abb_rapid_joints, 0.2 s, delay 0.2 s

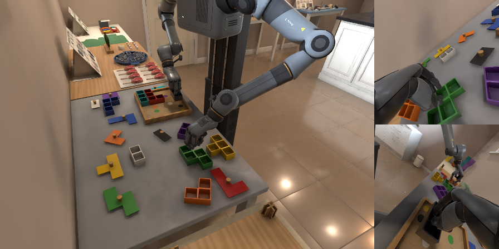R joints -28 59 -55 137 17 -31 -17, 182 -75 99, 3 10 -99, 29 95 10, 0, tips 17 38 123, 24 55 124, 6 54 125, -14 43 57. L joints -28 63 -32 117 -9 -23 59, 365 289 82, 7 -4 -100, -97 23 -8, 15, tips 17 -31 123, 25 -62 125, 6 -62 124, -13 -40 67. Torso joints 888. Base. Camera 801 772 674, -50 -62 -61, -77 63 0
T_ROB_R: MoveAbsJ [-28.0,58.8,-55.2,137.2,16.7,-31.3,-17.2], vmax, fine, tool0;
T_ROB_R: g_MoveTo 0.0;
T_ROB_R: Set_thumb [16.7,38.3,123.2];
T_ROB_R: Set_index [24.2,54.9,124.5];
T_ROB_R: Set_middle [5.6,53.9,124.7];
T_ROB_R: Set_ring [-13.5,42.7,56.6];
T_ROB_L: MoveAbsJ [-27.7,62.7,-32.0,116.9,-9.1,-23.2,58.8], vmax, fine, tool0;
T_ROB_L: g_MoveTo 14.7;
T_ROB_L: Set_thumb [16.6,-31.2,123.1];
T_ROB_L: Set_index [24.9,-62.2,125.0];
T_ROB_L: Set_middle [5.6,-62.4,124.0];
T_ROB_L: Set_ring [-13.1,-40.2,66.7];
Set_torso [888.4];
Set_base [0.0,0.0,0.0];

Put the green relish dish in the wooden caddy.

T_ROB_R: MoveAbsJ [-30.4,56.8,-56.2,135.2,13.5,-29.8,-17.8], vmax, fine, tool0;
T_ROB_R: Set_thumb [21.7,70.0,107.5];
T_ROB_R: Set_index [23.2,38.2,116.6];
T_ROB_R: Set_middle [5.6,38.5,116.6];
T_ROB_R: Set_ring [-13.4,42.8,56.5];
T_ROB_L: MoveAbsJ [-26.5,60.2,-32.9,112.9,-10.0,-21.7,57.7], vmax, fine, tool0;
T_ROB_L: g_MoveTo 15.0;
T_ROB_L: Set_thumb [16.7,-30.5,123.1];
T_ROB_L: Set_index [24.5,-62.3,124.9];
T_ROB_L: Set_middle [5.6,-62.8,124.0];
T_ROB_L: Set_ring [-13.2,-40.2,66.1];
